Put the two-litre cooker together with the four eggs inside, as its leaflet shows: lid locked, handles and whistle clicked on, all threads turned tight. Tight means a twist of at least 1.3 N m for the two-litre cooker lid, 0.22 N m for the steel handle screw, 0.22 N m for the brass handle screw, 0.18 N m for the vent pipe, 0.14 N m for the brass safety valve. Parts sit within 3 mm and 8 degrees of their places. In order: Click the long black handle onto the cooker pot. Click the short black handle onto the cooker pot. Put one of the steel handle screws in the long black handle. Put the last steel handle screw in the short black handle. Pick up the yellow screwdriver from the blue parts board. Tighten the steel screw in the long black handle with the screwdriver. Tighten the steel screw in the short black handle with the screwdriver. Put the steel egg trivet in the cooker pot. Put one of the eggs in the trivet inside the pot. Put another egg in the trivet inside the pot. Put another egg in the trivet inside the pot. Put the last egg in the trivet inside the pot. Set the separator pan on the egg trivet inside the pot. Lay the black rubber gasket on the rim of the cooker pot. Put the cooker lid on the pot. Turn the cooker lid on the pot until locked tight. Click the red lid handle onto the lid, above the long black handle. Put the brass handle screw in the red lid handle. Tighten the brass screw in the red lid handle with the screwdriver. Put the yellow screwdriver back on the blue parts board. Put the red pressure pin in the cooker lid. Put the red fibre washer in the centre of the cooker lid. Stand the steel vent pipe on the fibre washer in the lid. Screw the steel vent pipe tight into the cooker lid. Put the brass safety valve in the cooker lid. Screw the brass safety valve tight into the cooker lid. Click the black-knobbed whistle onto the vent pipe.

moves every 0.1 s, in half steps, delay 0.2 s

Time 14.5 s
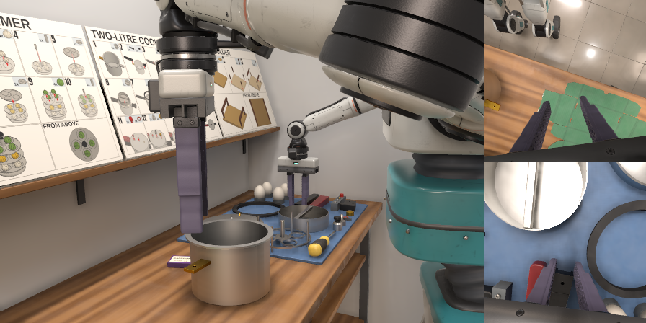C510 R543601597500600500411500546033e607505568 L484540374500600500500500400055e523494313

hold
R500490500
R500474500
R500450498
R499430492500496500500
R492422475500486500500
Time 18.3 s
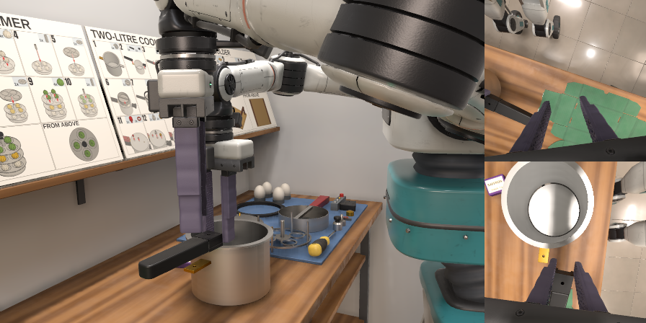C510 R486566432500600500585500447033e524493496 L483540374500600500500500400055e522494313

R498500500
R490502503
R481502509500498500500
R466504515498494500500
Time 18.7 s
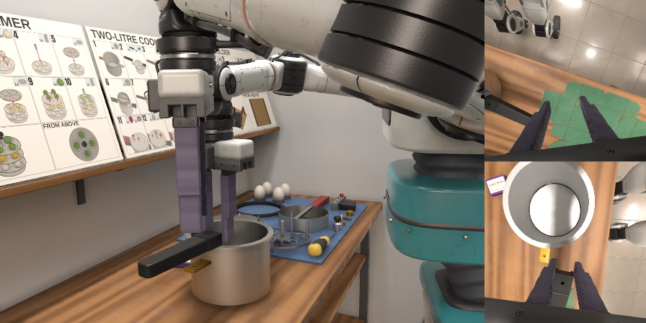C510 R486566432499600500585501447033e524493497 L483540374500600500500500400055e522494313

R456506518498494500500
R456514520500494500500
R462524515500494502500
R475532510
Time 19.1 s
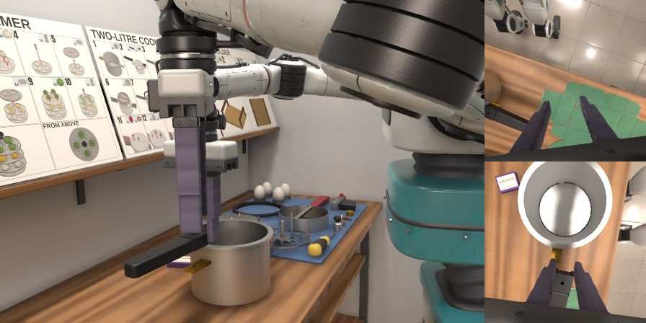C510 R478567435500600500587500450033e524495496 L483540374500600500500500400055e522494313

R489536506
R496530501500500500500
R498520500
hold
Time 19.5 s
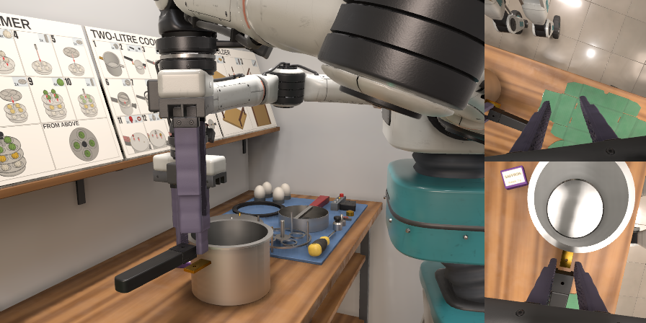C510 R474574437500600500588500452033e523499494 L483540374500600500500500400055e522494313

R502502500
hold
hold
R500502500
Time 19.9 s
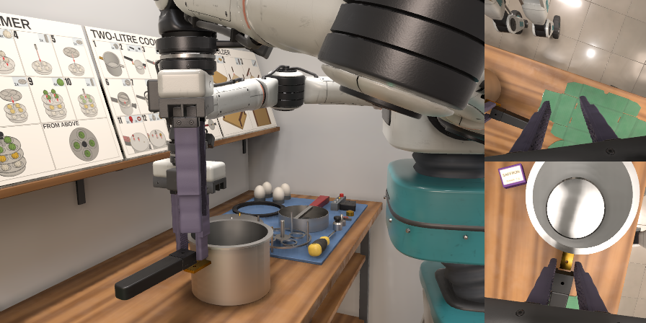C510 R474576437500600500588500452033e523501494 L483540374500600500500500400055e522494313

R500506500
R500510500
R500514498e499500496
R500518498 Le500494502
R500518500
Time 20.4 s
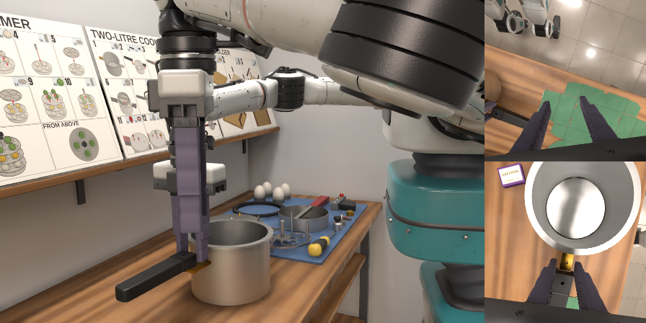C510 R474577437500600500588500452033e523502494 L483540374500600500500500400055e522494313

R500516500
R500522500
R500526502
R503528506
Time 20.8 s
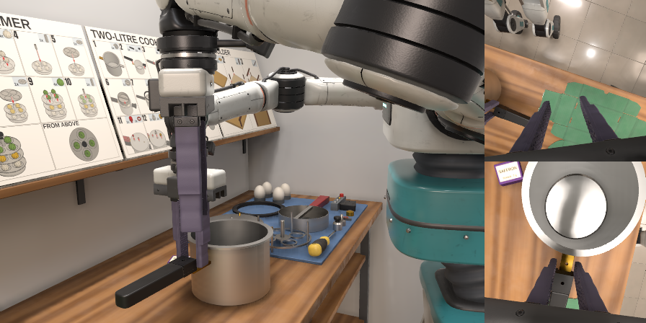C510 R474580437499600499588500452033e523502493 L484540374499600500500500400055e523493313

R505528509504498497500
R506528511
hold
hold
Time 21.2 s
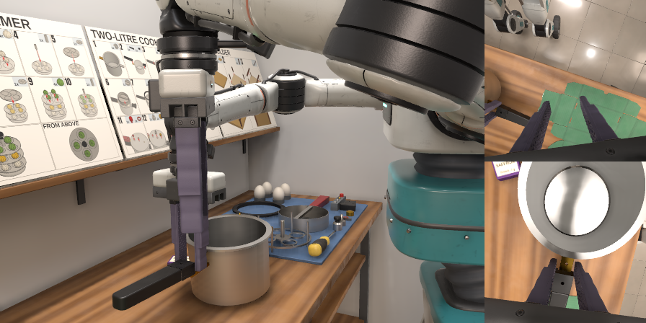C510 R473581435499600497588500452033e523503494 L484540374499600500500500400055e523493313

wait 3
R506528515
R506530515
hold
hold
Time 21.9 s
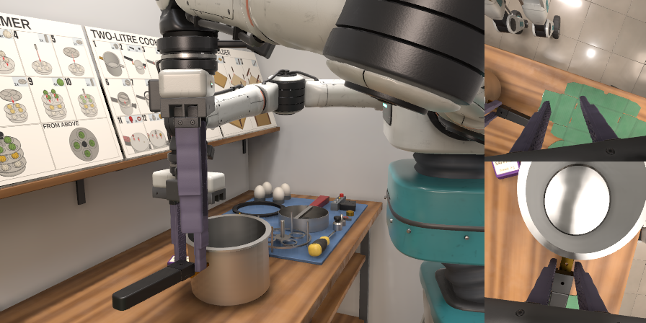C510 R473581435499600496588499452033e523503494 L484540374499600500500500400055e523493313

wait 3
R506522517
R506514517
R506498513
R505484509
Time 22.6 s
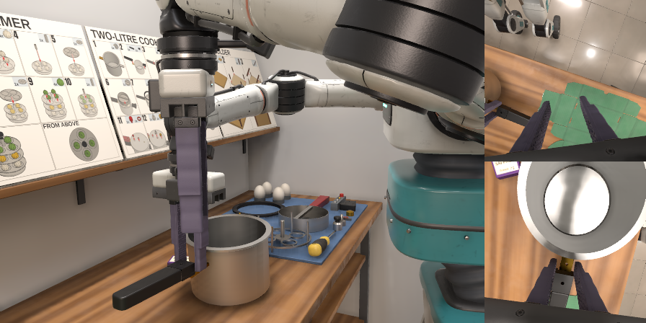C510 R473581436499600497588499452033e523503494 L484540374499600500500500400055e523493313

R502466502
R500450500
R500450500
R500456500
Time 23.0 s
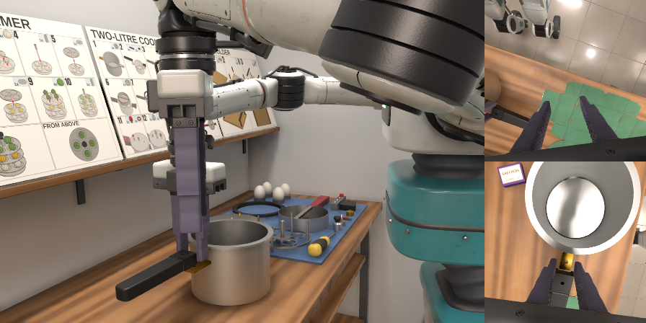C510 R474575437500600500588500453033e523501494 L483540374500600500500500400055e523493313

R498468500
R500480500e502484500
R500490500
hold
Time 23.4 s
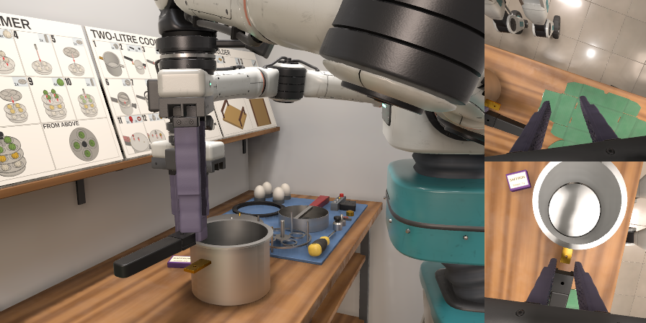C510 R474567437500600500588500453033e523497494 L483540374500600500500500400055e523493313

hold
R503502495
R507500491
R512500482
R517500477
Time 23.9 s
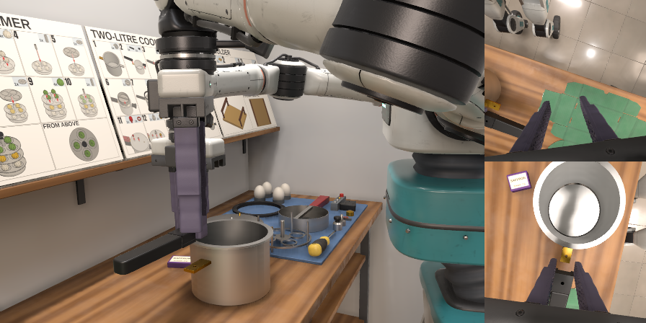C510 R474566437500600500588500453033e523495494 L483540374500600500500500400055e523493313

R515500480
R509498489
R503500495
R502500498
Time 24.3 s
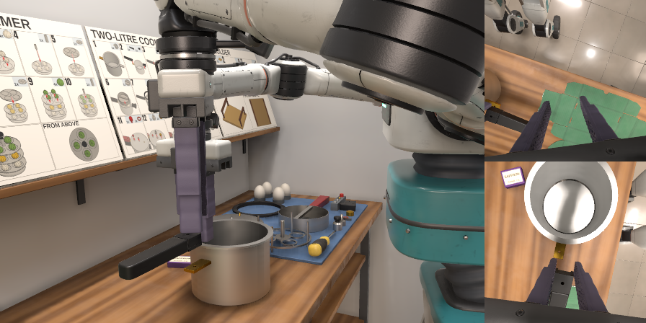C510 R477566433500600500588500453033e523495492 L483540374500600500500500400055e523493313

hold
hold
R497500505
R491502511
R486506518
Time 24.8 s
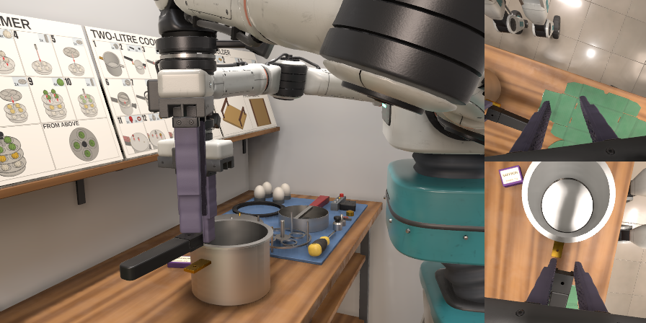C510 R478566432500600500588500453033e523495492 L483540374500600500500500400055e523493313

R485512520
R488520516
R491526511
R495532507
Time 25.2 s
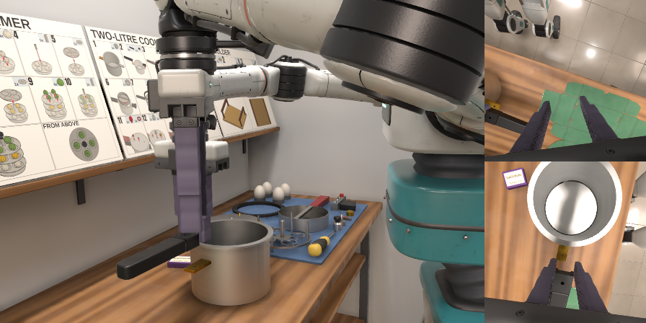C510 R475567435500600500588499453033e523496493 L483540374500600500500500400055e523493313

R498532502
R500526500
R500516500
R500508500e500494498
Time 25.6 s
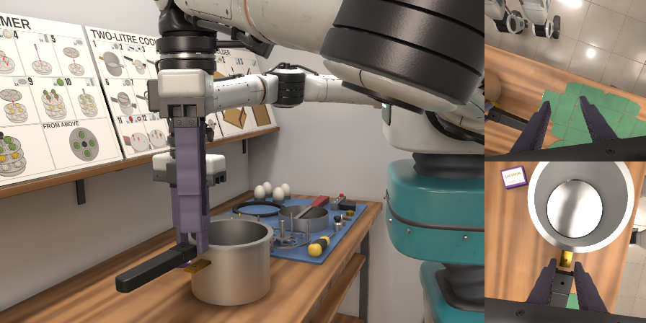C510 R474574437500600500588499453033e523500494 L483540374500600500500500400055e523493313

Re499494496
hold
hold
R500502500
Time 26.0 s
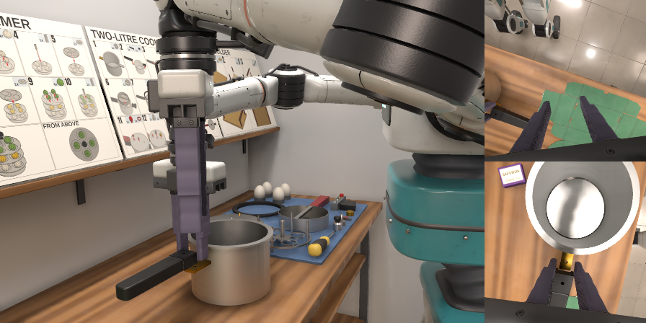C510 R474576437500600500588500453033e523500494 L483540374500600500500500400055e523493313

R500506500500502500500
R500510500
R500516498
R500520498
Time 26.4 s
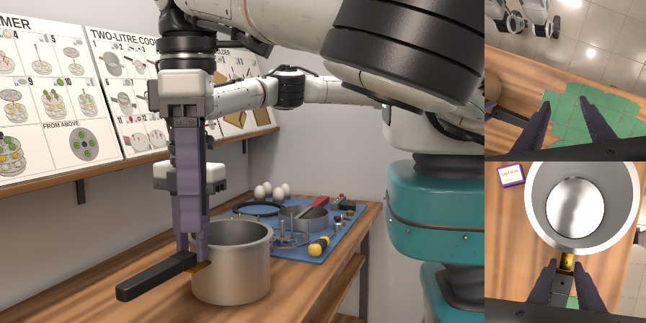C510 R474577437500600500588500452033e523500493 L483540374500600500500500400055e523493313

R500520500
R500516502
R500514500
R500518500
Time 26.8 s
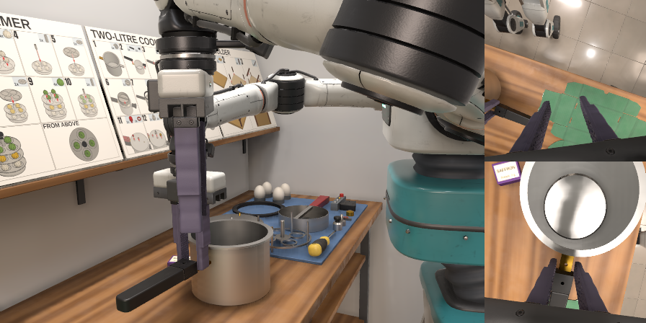C510 R474581437500600500588500452033e523503493 L483540374500600500500500400055e523493313

R500524502
R501524504502500500500
R503524508
hold
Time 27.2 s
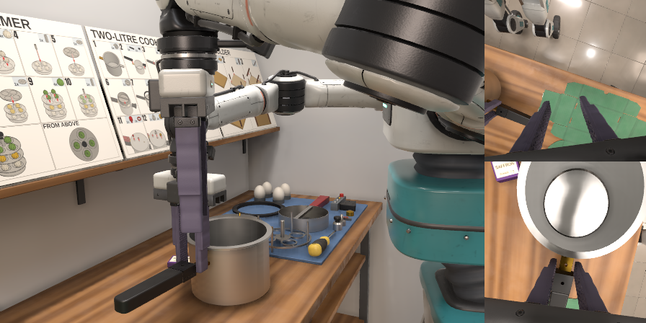C510 R473582436499600498588500452033e523503493 L484540374499600500500500400055e523493313

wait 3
R506524511
R506526511
hold
R506526511
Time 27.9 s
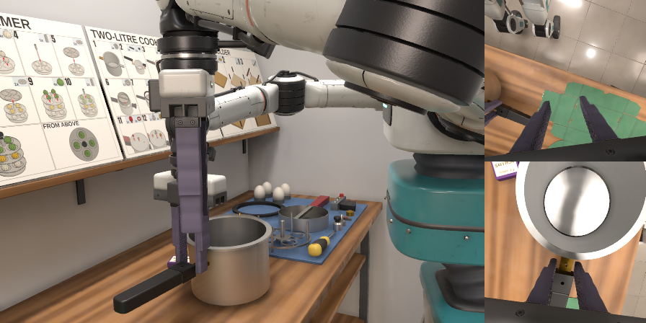C510 R473582436498600498588500452033e523504494 L484540374499600500500500400055e523493313

hold
hold
hold
R506518513
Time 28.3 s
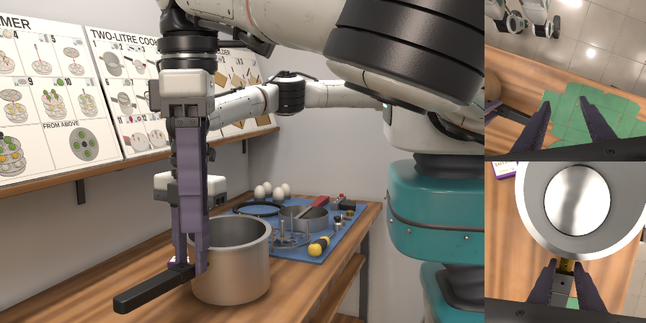C510 R473582435498600498588501452033e523504494 L484540374499600500500500400055e523493313

R506510511
R505494509
R503476506
R500460500
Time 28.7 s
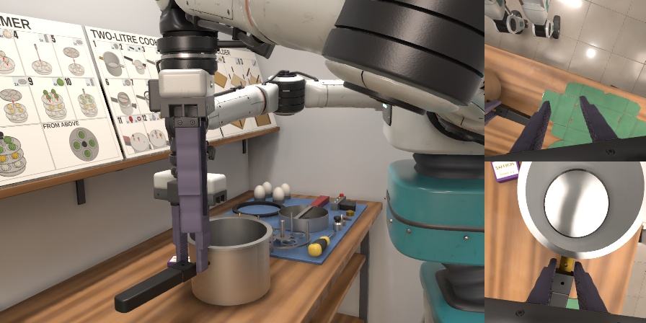C510 R474581437499600499588500452033e523504494 L484540374500600500500500400055e523493313

R500446500
R500448500e502468500
R500456500e502470498
R500468500
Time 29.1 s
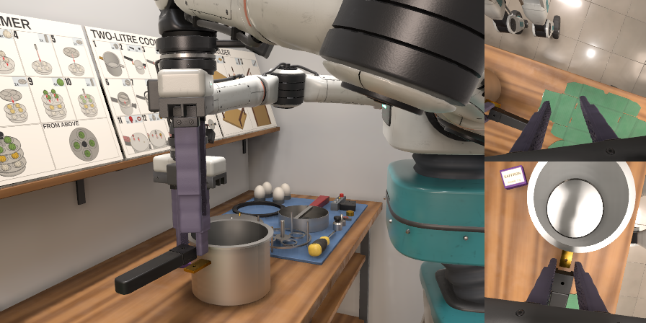C510 R474572437500600500588500452033e523500494 L483540374500600500500500400055e523493313

R500478500
R500490500
hold
hold
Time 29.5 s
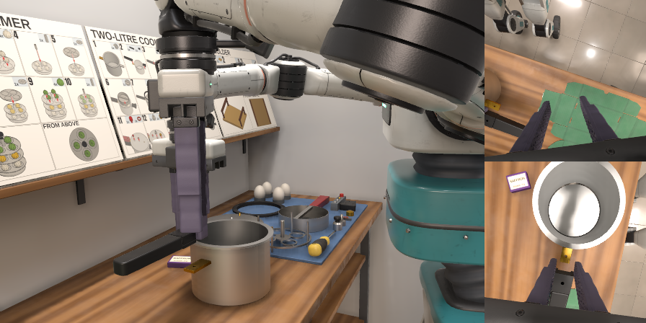C510 R474566437500600500588500452033e523495494 L483540374500600500500500400055e523493313

hold
R503500495
R507500491
R512500482
R517500477
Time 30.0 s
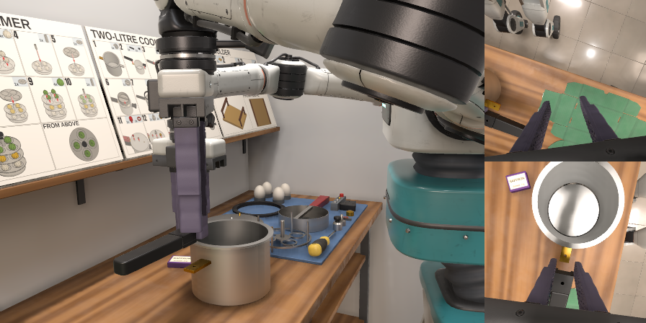C510 R475566436500600500588500452033e523495493 L483540374500600500500500400055e523493313

R516500482
R509500489
R503500494
hold
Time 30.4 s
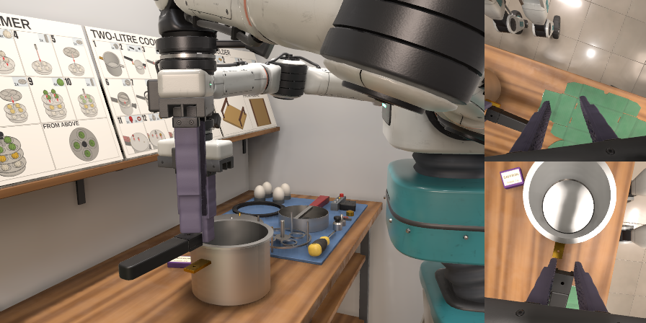C510 R478566433500600500588500452033e523495492 L483540374500600500500500400055e523493313

hold
hold
R497500506
R491502511
R486506518
